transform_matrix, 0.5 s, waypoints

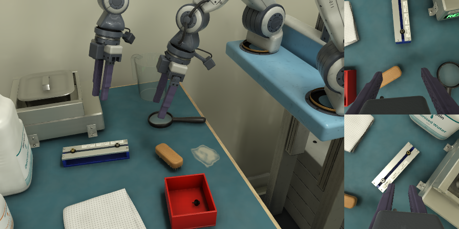R 833 -44 178, 26 17 -95, 52 -85 0, 24. L 689 28 156, 34 -3 -94, -10 -100 0, 68. Camera 873 745 627, -24 -79 -56, -96 29 0
right matrix: 0.811 0.521 0.264 0.833 0.494 -0.853 0.166 -0.044 0.312 -0.004 -0.950 0.178; gripper: 0.024
left matrix: 0.934 -0.099 0.342 0.689 -0.093 -0.995 -0.034 0.028 0.344 0.000 -0.939 0.156; gripper: 0.068

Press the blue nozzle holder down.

done
